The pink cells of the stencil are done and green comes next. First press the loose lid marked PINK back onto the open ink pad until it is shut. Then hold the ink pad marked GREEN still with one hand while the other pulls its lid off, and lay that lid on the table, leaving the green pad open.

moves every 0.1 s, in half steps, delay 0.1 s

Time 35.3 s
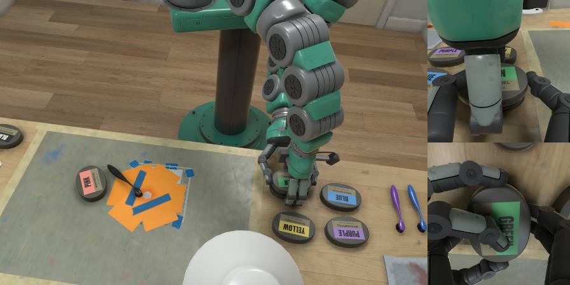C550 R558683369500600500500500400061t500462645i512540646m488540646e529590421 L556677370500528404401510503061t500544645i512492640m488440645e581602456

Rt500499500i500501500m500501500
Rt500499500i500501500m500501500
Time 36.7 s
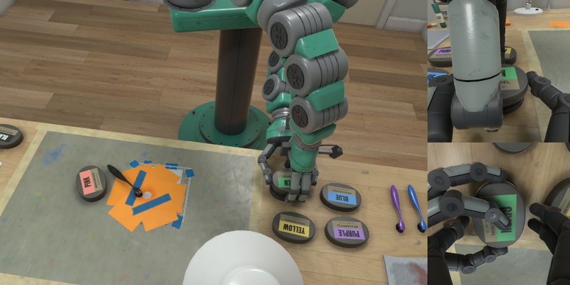C550 R558676369500600500500500400081t500451645i512549646m488548646e529585422 L556677370500528404401510503066t500545645i512484643m488440645e581602456

R496410498498500500500e490448514 L498500500t500487499i500495501m500531500
R492422498490500496500e482444530 L482498502m500530500
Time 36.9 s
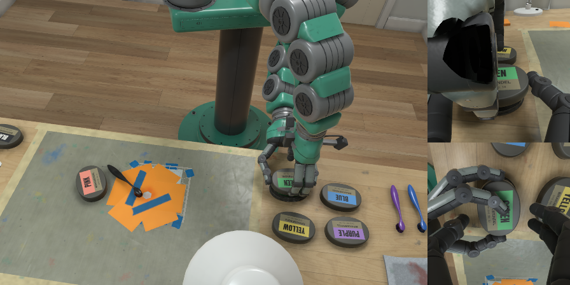C550 R558665369500600500500500400081t500451645i512549646m488548646e528577424 L556677370500528404401510503069t500546645i512479644m488441645e581602456

R488444500482500492500e484440546 L466496502t500486499i500497501m500529500
R484454500478500492500 L454496502t500486499m500528500
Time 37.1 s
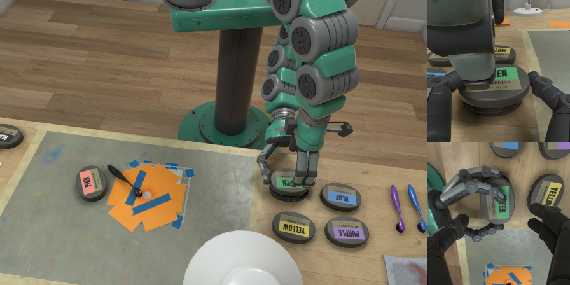C550 R558659369501600496500496400081t500451645i512549646m488548646e527574426 L555677370500528404401510503070t500547645i512477644m488442646e580602456

R482456500478500492500 L438498505t500487499
R482450498478500490500 L424500507i500499500m500527500
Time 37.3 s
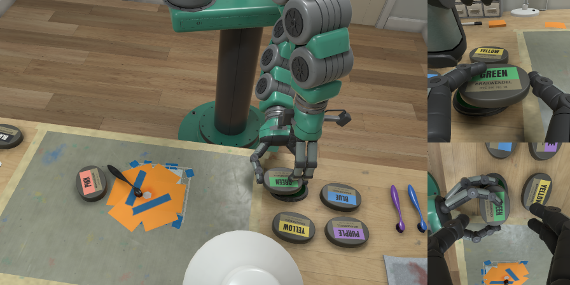C550 R556654369504599488500488401081t500451645i512549646m488548646e527567432 L550676370500528404401510503071t500547645i512476645m488442646e575602457

R482454498480500492500 L410502507
R486462500482500494500 L398502505i500499500
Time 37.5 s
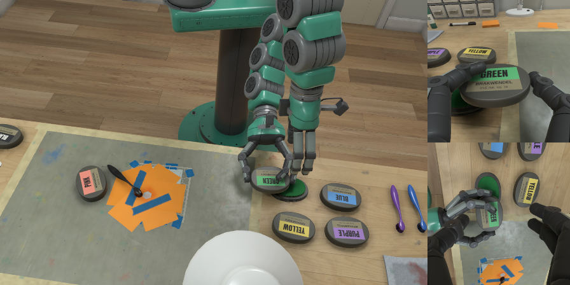C550 R554649369508598480500480402081t500451645i512549646m488548646e528560439 L542676371500528404401510503072t500548645i512476645m488442646e567602458

R490476500488500496500 L394504507
L406506509
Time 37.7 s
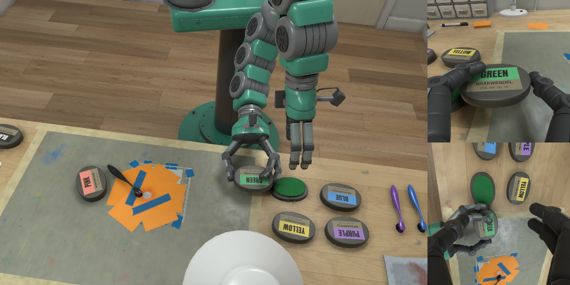C550 R553644368511596472499472404081t500451645i512549646m488548646e529554445 L529677371500528404401510503072t500548645i512475645m488443646e550603461

L432514505
R502502500500500500500 L462528502
